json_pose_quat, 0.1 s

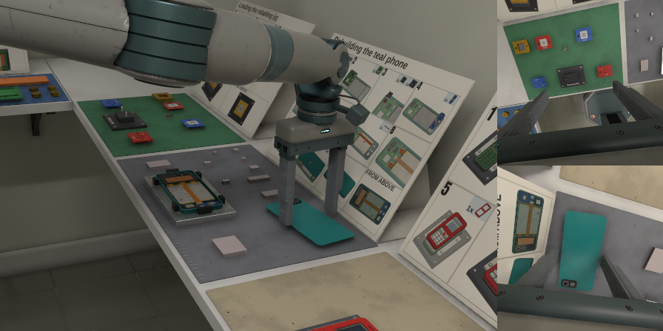R 712 -338 848, 0 0 -100, -99 -15 0, 85. L 555 247 1073, 0 0 -100, 0 -100 0, 128. Base. Camera 229 -1166 1314, 38 85 -38, 92 -39 4
{"right": {"position": [0.712, -0.338, 0.848], "rotation": [0.000, -0.758, 0.652, -0.002], "gripper": 0.085}, "left": {"position": [0.555, 0.247, 1.073], "rotation": [0.000, -1.000, 0.000, 0.001], "gripper": 0.128}, "base": [0.000, 0.000, 0.000]}

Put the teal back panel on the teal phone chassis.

{"right": {"position": [0.711, -0.338, 0.842]}}
